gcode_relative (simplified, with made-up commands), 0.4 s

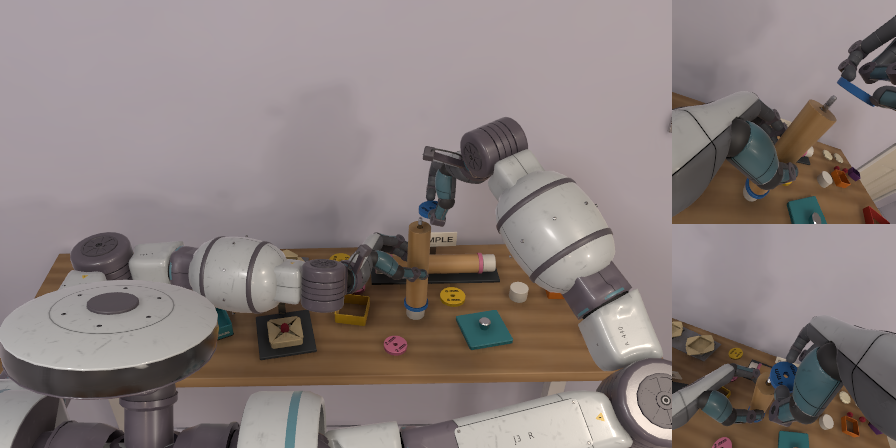R 659 -427 281, 2 26 -97, 100 0 2, 28, tips 24 26 134, 24 91 136, 9 56 79. L 656 -400 142, 17 -88 -45, -98 -18 -2, 36, tips 23 -29 153, 34 -85 154, 9 -86 154. Camera -388 -297 1015, 81 5 -59, 3 -100 -3

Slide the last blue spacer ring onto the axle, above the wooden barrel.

T1 G91 G1 X-1.8 Y16.8 Z-13.4 A0.0 B0.0 C0.0 S12.6
T2 G91 G1 X0.0 Y0.0 Z0.0 A0.0 B0.0 C0.0 S21.3
